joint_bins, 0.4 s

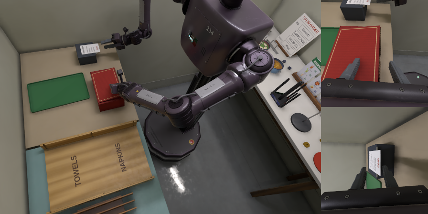R joints 20 71 -109 86 73 -35 -13, 357 -528 106, 84 -41 -35, -38 0 -92, 38. L joints 70 2 -120 72 -14 9 -120, 409 -207 115, -8 -70 -71, -98 18 -7, 70. Torso joints 891. Base. Camera 649 407 1077, -35 -35 -87, -85 50 15

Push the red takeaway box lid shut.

124 128 129 125 131 126 142 95 127 125 130 119 121 141 135 156 128 128 128 128
